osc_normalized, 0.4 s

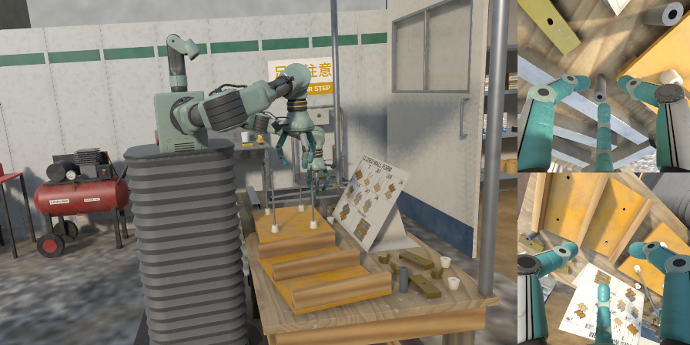R 349 -425 315, 0 0 -100, 0 100 0, 69, tips 0 -43 147, 37 21 146, -37 21 146. L 597 117 72, 1 0 -100, -40 -92 -1, 39, tips 0 28 147, 24 -14 147, -24 -13 147. Base. Camera 0 -1543 537, 19 96 -21, 98 -21 -7

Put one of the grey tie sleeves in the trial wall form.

[0.001, 0.004, -0.001, 0.000, 0.000, 0.000, 0.01, 0.000, 0.000, 0.000, 0.000, 0.000, 0.000, 0.000, 0.000, 0.000, -0.055, 0.121, -0.065, 0.001, -0.002, 0.635, 0.44, 0.000, 0.000, 0.000, 0.000, 0.000, 0.000, 0.000, 0.000, 0.000, 0.000, 0.000, 0.000]
